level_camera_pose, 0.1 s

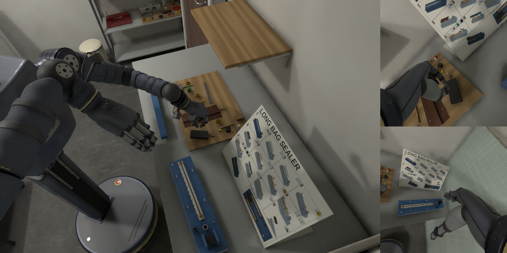R -192 493 348, 0 100 0, 95 0 -30, 96, tips 15 -12 123, 21 106 124, 4 106 125, -13 107 122, -28 104 102. L -25 833 622, -3 100 -6, -100 -4 -5, 0, tips 16 -38 121, 17 -55 122, 6 -44 73, -10 -40 65, -21 -39 59. Camera 931, -6 80 60, 100 8 0
R452623337500600500595500470096t500500500i500500500m500500500r500500500l500500500 L494708405497600494400496495000t500500500i500500500m500500500r500500500l500500500

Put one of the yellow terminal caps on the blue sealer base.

L495710418497600495400497501013t499511503i498488503m500500501r500500501l500500501
